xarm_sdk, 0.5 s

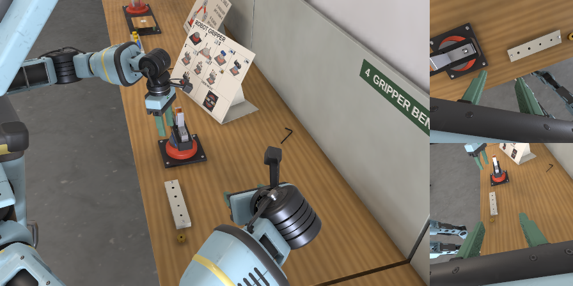R 461 -398 370, 25 78 -58, 95 -30 1, 60. L 536 83 204, 2 -12 -99, -79 -62 6, 50. Base. Camera 101 -816 938, 44 64 -63, 83 -56 1
right.set_servo_cartesian([460.5, -398.0, 369.7, 179.4, -54.5, 73.2])
right.set_gripper_position(462)
left.set_servo_cartesian([536.0, 83.2, 204.3, 176.7, -6.2, -51.6])
left.set_gripper_position(383)
base.move(0.0, 0.0, 0.0)

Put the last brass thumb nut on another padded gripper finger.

right.set_servo_cartesian([461.4, -396.7, 369.7, 179.4, -54.5, 73.1])
left.set_servo_cartesian([494.0, 4.7, 147.3, 172.9, -23.2, -60.3])
